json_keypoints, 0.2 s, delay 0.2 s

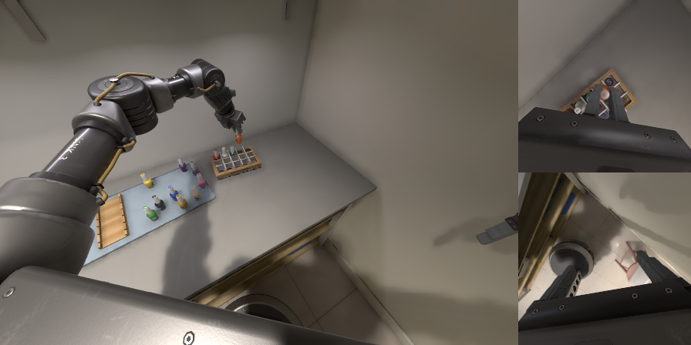R 365 -519 228, 0 0 -100, 0 -100 0, 110. L 765 224 167, 41 -14 -90, -31 -95 0, 16. Base. Head 10 48. Camera 128 13 614, 66 12 -74, 17 -98 0
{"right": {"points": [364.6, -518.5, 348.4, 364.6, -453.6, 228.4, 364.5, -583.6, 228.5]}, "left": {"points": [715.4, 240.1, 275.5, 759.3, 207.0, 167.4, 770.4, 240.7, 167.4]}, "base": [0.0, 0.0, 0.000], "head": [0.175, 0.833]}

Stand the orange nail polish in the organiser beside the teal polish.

{"right": {"points": [364.3, -518.1, 348.7, 364.4, -453.3, 228.6, 364.2, -583.3, 228.8]}, "left": {"points": [715.4, 239.9, 260.0, 761.8, 214.1, 151.8, 768.0, 233.1, 151.8]}, "base": [0.1, 0.0, 0.000], "head": [0.174, 0.833]}
